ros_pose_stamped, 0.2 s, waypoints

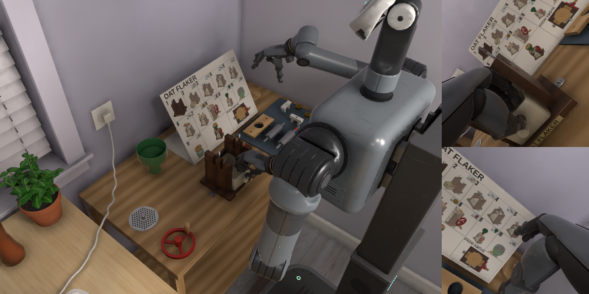R 559 -309 272, 15 1 -99, 99 8 15, 96, tips 17 -13 122, 29 106 123, 6 107 125, -13 40 67. L 399 -5 75, 37 21 -90, -93 9 -36, 18, tips 18 -32 122, 26 -69 124, 6 -65 124, -13 -40 66. Base. Camera -179 725 1090, 50 -52 -69, -72 -69 0
right_pose: {position: {x: 0.5593, y: -0.3093, z: 0.2721}, orientation: {x: 0.678, y: 0.732, z: 0.056, w: 0.051}}
right_gripper: {position: 0.0960}
right_thumb: {thumb_x: 0.0168, thumb_y: -0.0130, thumb_z: 0.1218}
right_index: {index_x: 0.0291, index_y: 0.1060, index_z: 0.1235}
right_middle: {middle_x: 0.0056, middle_y: 0.1070, middle_z: 0.1246}
right_ring: {ring_x: -0.0131, ring_y: 0.0399, ring_z: 0.0671}
left_pose: {position: {x: 0.3986, y: -0.0055, z: 0.0746}, orientation: {x: -0.671, y: 0.708, z: -0.052, w: 0.214}}
left_gripper: {position: 0.0184}
left_thumb: {thumb_x: 0.0180, thumb_y: -0.0322, thumb_z: 0.1223}
left_index: {index_x: 0.0255, index_y: -0.0690, index_z: 0.1241}
left_middle: {middle_x: 0.0056, middle_y: -0.0652, middle_z: 0.1244}
left_ring: {ring_x: -0.0131, ring_y: -0.0402, ring_z: 0.0662}
base: {forward: 0.0000, left: 0.0000, turn_left: 0.000}

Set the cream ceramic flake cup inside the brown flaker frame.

right_pose: {position: {x: 0.5601, y: -0.3117, z: 0.2697}, orientation: {x: 0.677, y: 0.732, z: 0.056, w: 0.049}}
right_thumb: {thumb_x: 0.0168, thumb_y: -0.0113, thumb_z: 0.1224}
right_index: {index_x: 0.0291, index_y: 0.1050, index_z: 0.1240}
right_middle: {middle_x: 0.0056, middle_y: 0.1055, middle_z: 0.1246}
right_ring: {ring_x: -0.0135, ring_y: 0.0395, ring_z: 0.0677}
left_pose: {position: {x: 0.4002, y: -0.0119, z: 0.0755}, orientation: {x: -0.668, y: 0.711, z: -0.039, w: 0.215}}
left_gripper: {position: 0.0316}
left_thumb: {thumb_x: 0.0150, thumb_y: -0.0206, thumb_z: 0.1243}
left_index: {index_x: 0.0255, index_y: -0.0735, index_z: 0.1251}
left_middle: {middle_x: 0.0056, middle_y: -0.0653, middle_z: 0.1244}
left_ring: {ring_x: -0.0134, ring_y: -0.0409, ring_z: 0.0656}
